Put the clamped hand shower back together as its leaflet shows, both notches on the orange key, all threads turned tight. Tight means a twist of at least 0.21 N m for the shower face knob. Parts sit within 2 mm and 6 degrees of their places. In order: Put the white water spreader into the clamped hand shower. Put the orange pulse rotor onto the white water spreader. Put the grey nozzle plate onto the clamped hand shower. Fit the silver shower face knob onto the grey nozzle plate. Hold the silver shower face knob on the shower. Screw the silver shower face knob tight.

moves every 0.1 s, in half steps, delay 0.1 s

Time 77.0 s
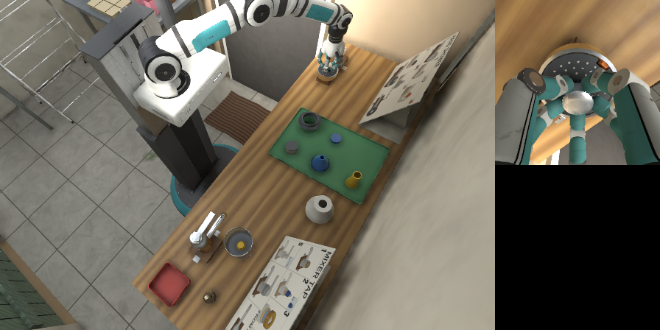C564 R578744498500600500439500579027t500479646i520493646m513518646r488517645l480495646e494637459

R496496499500604500500r506491495
R496496499500604500500
R496496499500604500500l514501494
R496496499500604500500
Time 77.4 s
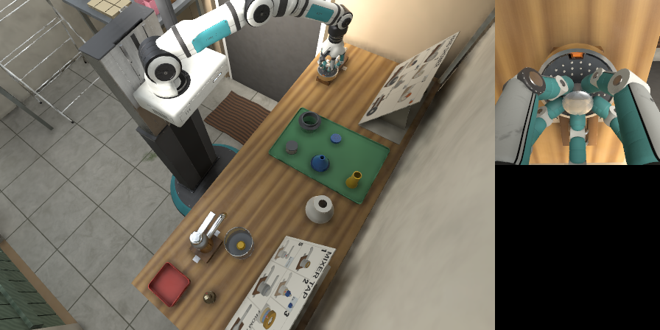C564 R578744498500600500512500599027t500479646i520493646m513518646r488517645l480495646e494637459

R498496499500604500500
R498496499500604498500
R496496499500604498500
R496496501500606500500
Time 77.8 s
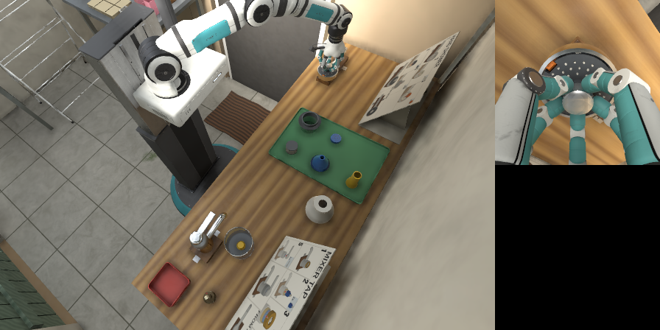C564 R578744498500600499578500563027t500479646i520493646m513518646r488517645l480494646e494637459

R498496500502606500500
R498496499502604500500
R498496499500604500500
R498496499500604500500
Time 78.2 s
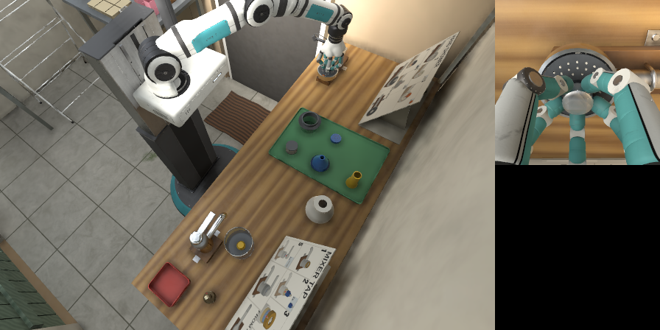C564 R578744498500600500599500490027t500479646i520493646m513518645r488517645l480494646e494637459

R498496499500604498500
R498496499500604498500
R498496499500604500500m494491495l514501493
R498496499502604500500
